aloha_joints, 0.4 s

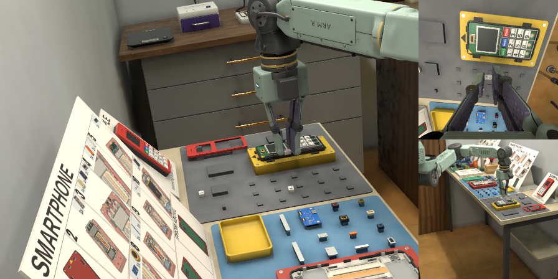R joints -56 100 82 111 78 94 24, 684 -3 828, 1 1 -100, -99 -17 -1, 13. Torso joints 558. Base. Camera 801 934 1259, 2 -92 -39, -99 4 -14
[-0.977, 1.745, 1.434, 1.936, 1.368, 1.636, 0.421, 0.11, 0.558, 0.000, 0.000, 0.000]

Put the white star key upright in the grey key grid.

[-0.981, 1.838, 1.462, 2.061, 1.286, 1.543, -0.575, 0.09, 0.558, 0.000, 0.000, 0.000]
